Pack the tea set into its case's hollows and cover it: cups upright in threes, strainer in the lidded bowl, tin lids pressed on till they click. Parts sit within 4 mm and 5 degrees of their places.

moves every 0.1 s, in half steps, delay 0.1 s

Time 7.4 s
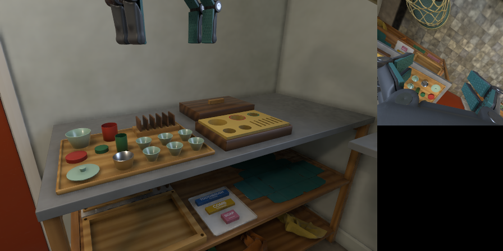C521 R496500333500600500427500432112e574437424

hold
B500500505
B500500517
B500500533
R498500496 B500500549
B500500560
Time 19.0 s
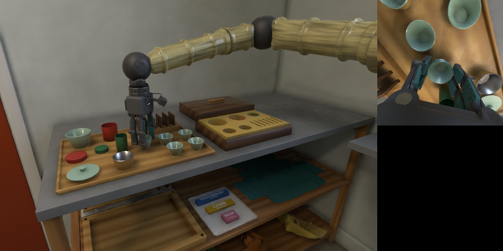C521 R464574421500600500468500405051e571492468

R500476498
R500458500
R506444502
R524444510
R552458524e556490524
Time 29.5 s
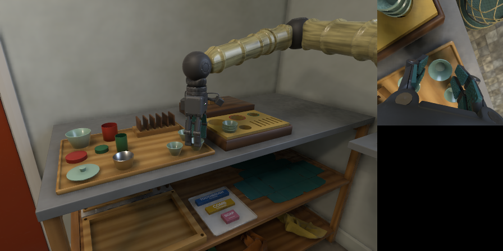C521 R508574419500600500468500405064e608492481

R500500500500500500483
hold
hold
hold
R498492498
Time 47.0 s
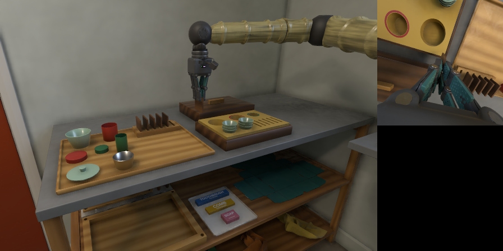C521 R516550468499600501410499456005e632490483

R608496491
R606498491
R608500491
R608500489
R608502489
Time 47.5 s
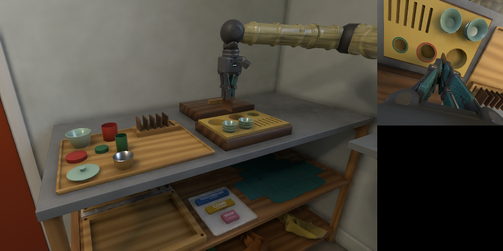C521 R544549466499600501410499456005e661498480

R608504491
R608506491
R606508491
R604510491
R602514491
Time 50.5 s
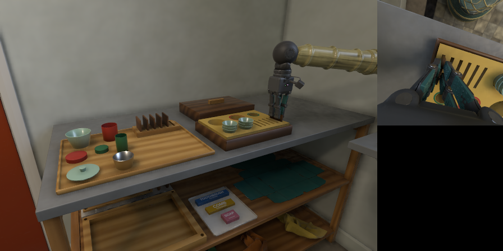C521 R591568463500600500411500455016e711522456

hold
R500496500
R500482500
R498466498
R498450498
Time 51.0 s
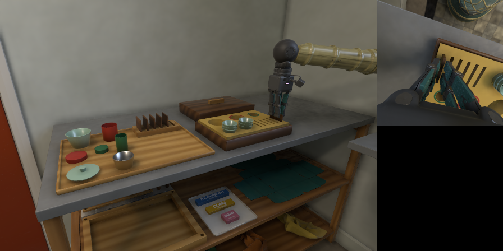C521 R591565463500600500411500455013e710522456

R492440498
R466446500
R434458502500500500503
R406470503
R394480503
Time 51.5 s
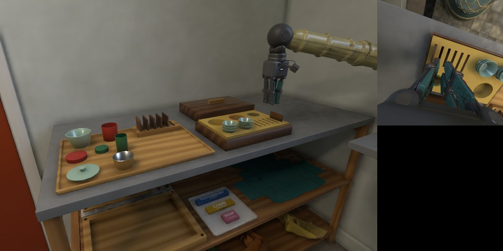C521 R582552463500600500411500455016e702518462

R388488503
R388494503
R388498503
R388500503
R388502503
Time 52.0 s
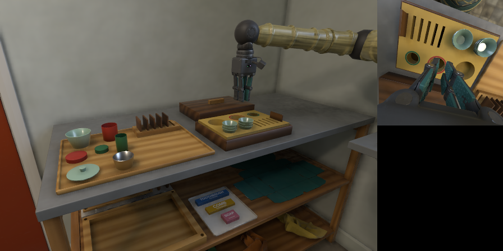C521 R552550464500600500411500455016e673504477

R386504503
R388506503e394470519
R388506503e390474513
R390510503
R390510505
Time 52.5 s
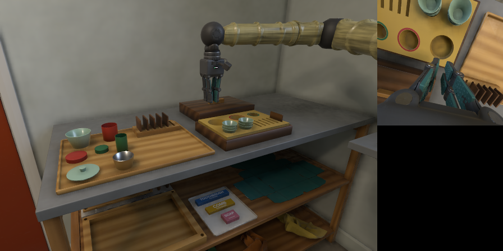C521 R522551465501600500411501455016e643493483

R388512505
R388514503
R390516503
R394520505e396498485
R410522505e412506485
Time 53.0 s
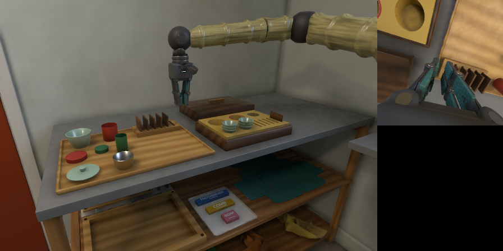C521 R492555466501600500411501455016e613487481

R428522504
R452518502
R474516500
R492510502
hold
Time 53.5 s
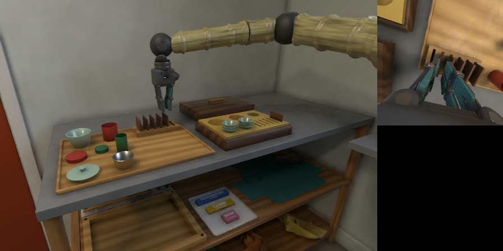C521 R478560467500600500411500455016e596488478

hold
R500498498
hold
hold
hold
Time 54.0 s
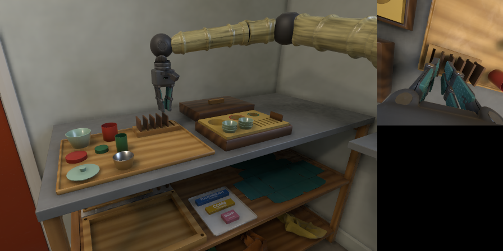C521 R478560467500600500411500455016e596488478

R500510498
R498520498
R498526498
R498526498
R500524498
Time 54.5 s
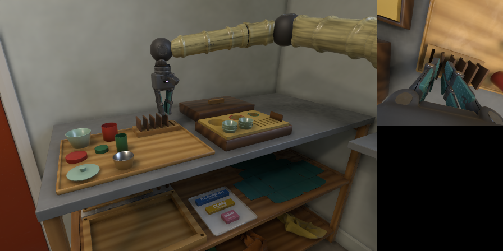C521 R477565467500600500411500455016e596489478

R500518498
R500512500
R500506500
R502502498
R500500498500500500484
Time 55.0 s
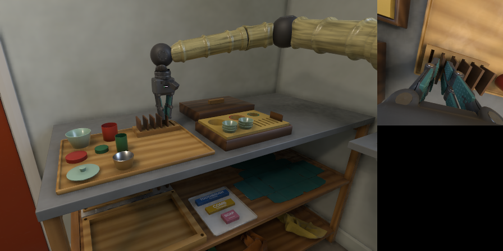C521 R477569467500600500411500455016e595491478

hold
hold
hold
R502496498
R500484498
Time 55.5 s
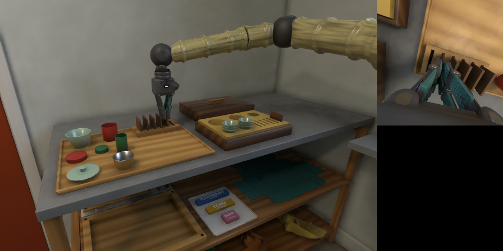C521 R477569467500600500411500455005e595491478

R500468498
R500454498
R508448498
R532452498
R560460496
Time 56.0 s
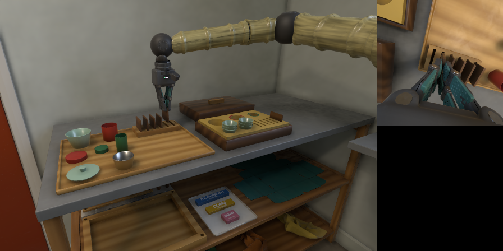C521 R479559467500600501411500455005e597488478

R586470493e582500517
R600476491e596508517
R608484491e604514515
R608486493
R608490493
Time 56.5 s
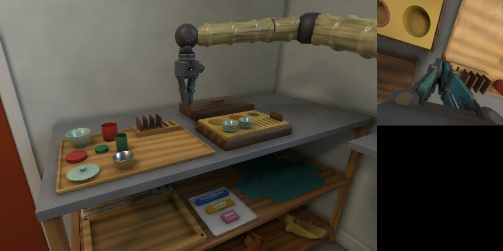C521 R503552465499600501411499455005e619488482

R608492491
R608496491
R610496493
R610498491
R610498491
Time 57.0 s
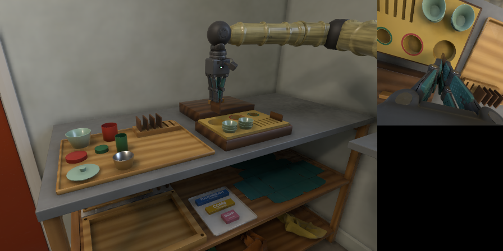C521 R532551464499600501411499455005e648494482

R610500491
R608502493
R610504493
R610506491
R608508491e602548453
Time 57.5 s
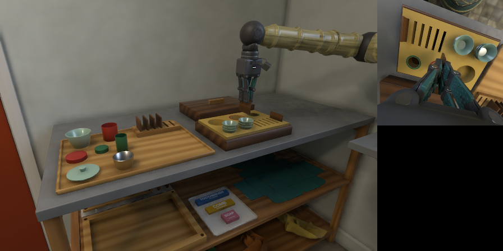C521 R561551462499600500411499455005e678506475

R604510493
R590512493
R572514494
R546516496
R524514498
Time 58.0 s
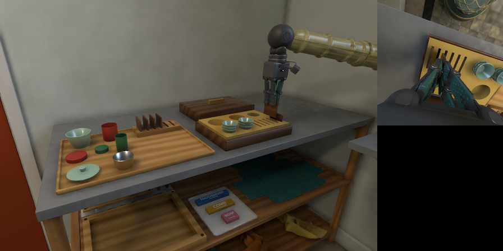C521 R585554460499600500411499455005e702518462

R510508498
hold
hold
hold
hold
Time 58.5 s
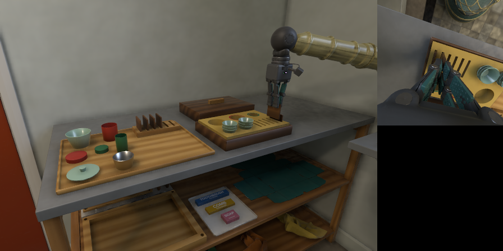C521 R587556460500600500411500455005e705520460

hold
hold
R498510500
R498520500
R498528500
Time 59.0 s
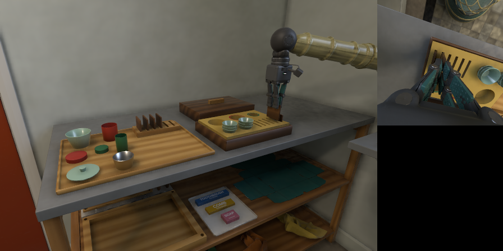C521 R587557460500600500411500455005e705520460

R498532500
R500530500
R500526498
R500520498
R500516498
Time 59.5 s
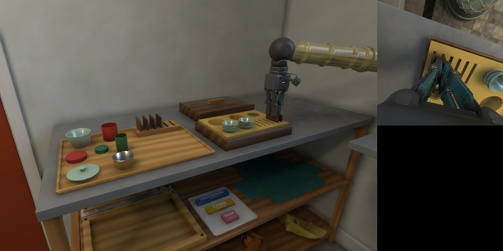C521 R586565461500600500411500455005e706520459

R500512500
R500506500
R500502498
R498502498500502500510
R498502498500502500507
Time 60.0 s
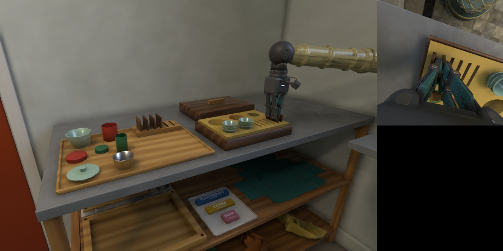C521 R587568460500600500411500455005e706520459

R500502500500500500500
hold
R500494498
R498480498
R498464498
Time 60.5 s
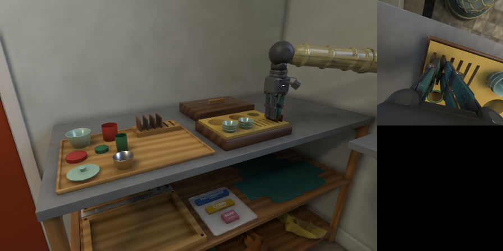C521 R586567460500600500410500456013e706520459

R498450500
R492442500
R464444500
R432456502500500498503
R404470503
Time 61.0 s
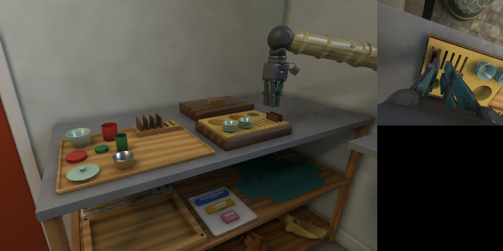C521 R582554461500600500410500456013e702518462

R392482501
R388488501
R386494501
R386498503
R386500503
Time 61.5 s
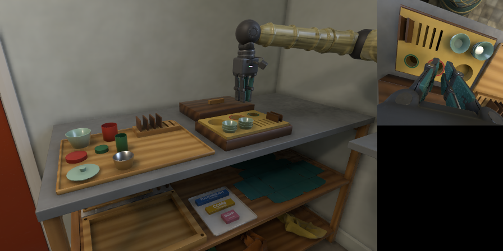C521 R553550461501600500410501456016e673503477

R386502503e390464525
R388504501e390468517
R386508501e392472513
R386506505e392472507
R388508503
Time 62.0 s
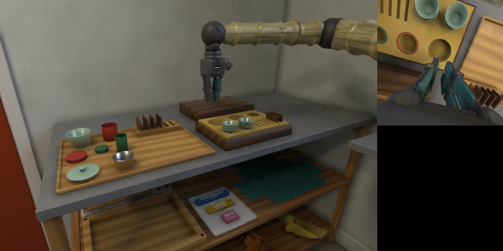C521 R522551462501600500410501456016e643493482

R388510503
R388512503
R388516503
R390518503
R394518503e398502481
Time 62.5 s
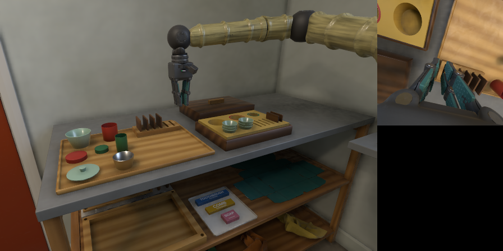C521 R492554463501600500410501456016e612486481

R408522503e414508481
R426522503e432512484
R452520504e456506488
R474516502e478506494
R490508502
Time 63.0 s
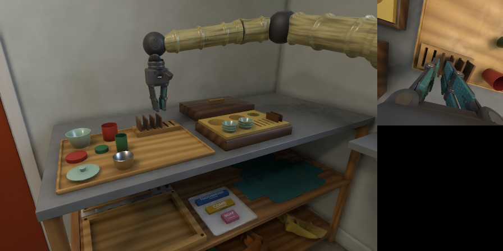C521 R472560463501600500410501456016e591487476

hold
hold
hold
hold
R500510500
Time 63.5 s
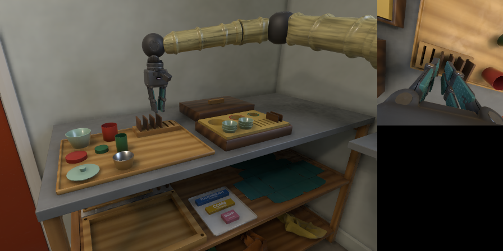C521 R471560464500600500410500456016e589488475

R500522500
R500528500
R498528500
R498524500
R500518498
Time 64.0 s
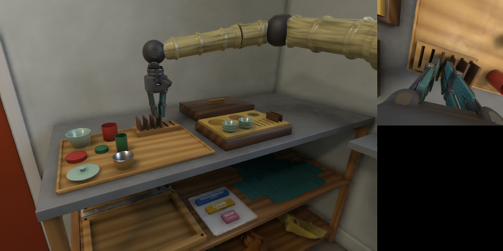C521 R471566464500600500410500456016e589490475

R500512498
R500508498
hold
hold
R500498500500498502484
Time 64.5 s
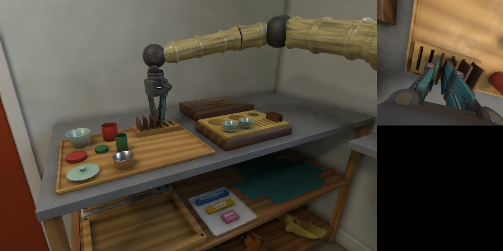C521 R471569464500600500410500456016e588491475

hold
R502500498500500500500
R500500498
R500496498
R500484498
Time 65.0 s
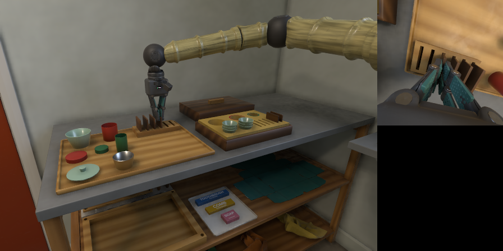C521 R471569464500600500411500455005e589491476

R500468498
R502452498
R508446498
R532452496
R560462496
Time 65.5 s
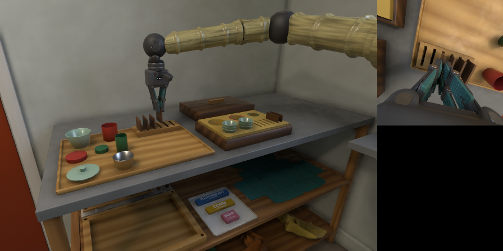C521 R473559464500600500411500455005e590487476

R588470497
R602476493
R608484491e602510519
R608488493e602516515
R610492493e604518511
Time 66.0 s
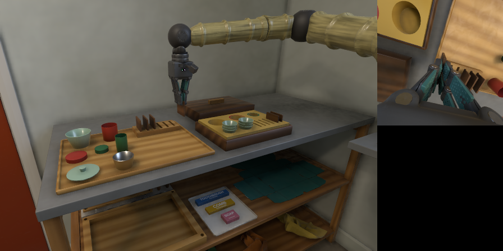C521 R497553462499600501411499455005e613486481

R610490493e604520507
R612494493
R610496493
R610498493
R610498493
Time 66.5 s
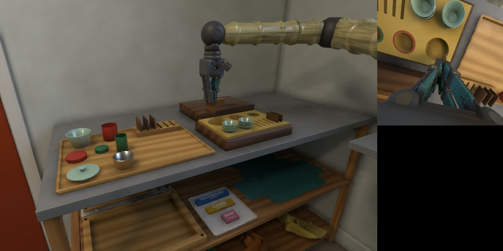C521 R527551461499600501411499455005e642492482

R610500491
R612502491
R610504493
R610506493
R610508493
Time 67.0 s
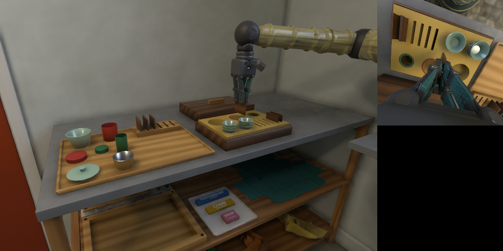C521 R556551459499600500411499455005e672503477

R606508493
R592512493e588542453
R572514494
R546516496
R526516498
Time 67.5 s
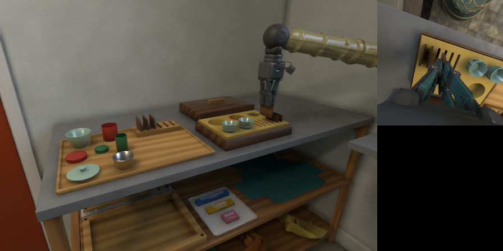C521 R580554458499600500411499455005e697515466

hold
R502502498
hold
hold
R500498500
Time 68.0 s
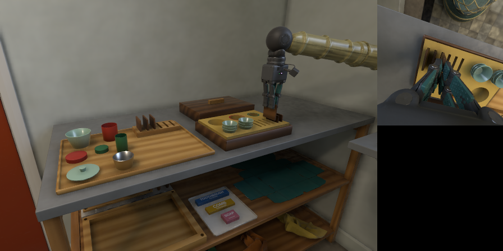C521 R582556458500600500411500455005e700517463

hold
hold
hold
R498508502
R496518504500502500500
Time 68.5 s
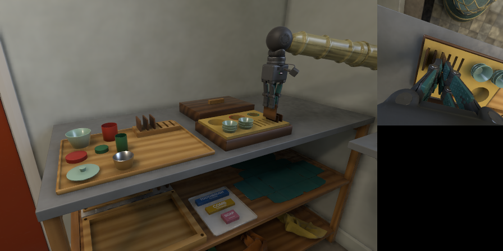C521 R582556458500600500411500455005e700517463

R498528502
R500534500
R500532498
R500526498
R498522500
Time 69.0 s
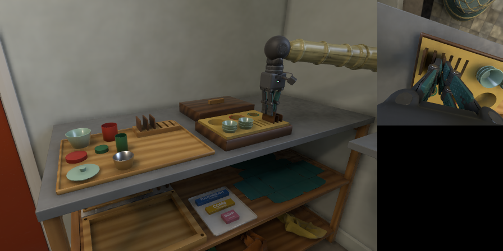C521 R582564458500600500410500456005e701518463

R500516500
R500510498
R500506498
hold
R498502500500500500510
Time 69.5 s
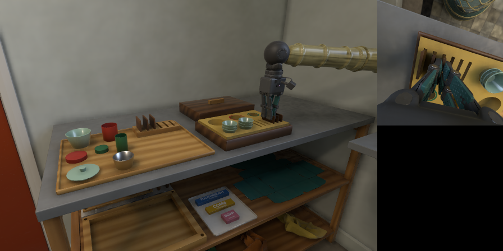C521 R582568459500600500410500456005e701518463

R498500498500500500507
R500500498
hold
R500496500
R500482500
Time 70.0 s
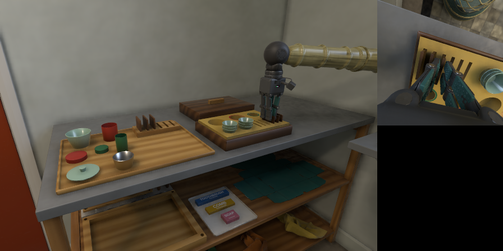C521 R581568459500600500410500456013e701518463

R498464498
R498448498
R492440498
R462446500
R428456502500500500503
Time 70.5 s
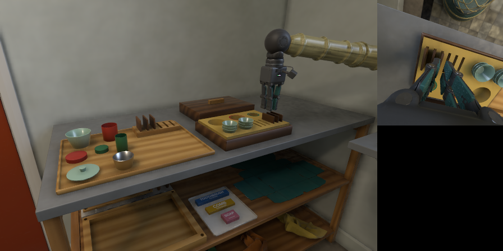C521 R580556459499600500410499456013e700517464

R404472501
R392482501
R388488501e386444547
R384492501e384452541
R384496501
